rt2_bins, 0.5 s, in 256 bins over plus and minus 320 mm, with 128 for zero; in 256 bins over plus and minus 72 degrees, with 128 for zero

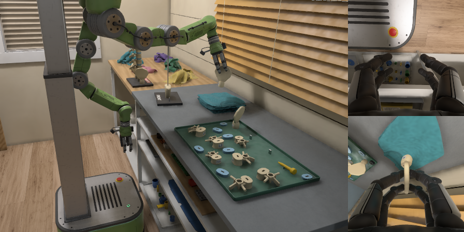R 708 -43 942, 19 -39 -90, 58 79 -22, 2, tips 18 -8 146, 18 10 146, -18 9 146, -18 -9 145. L 207 189 437, 0 0 -100, 0 100 0, 59, tips 18 38 146, 18 -38 147, -18 -38 147, -18 38 147. Base. Camera -90 -1402 1320, 33 86 -39, 94 -35 2

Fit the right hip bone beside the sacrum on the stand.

0 103 160 136 123 129 125 255 128 128 128 128 128 128 128 128 128 128 128 128 128 128 128 128 128 128 135 128 128 128 128 128 128 128 128 128 128 128 128 128 128 128
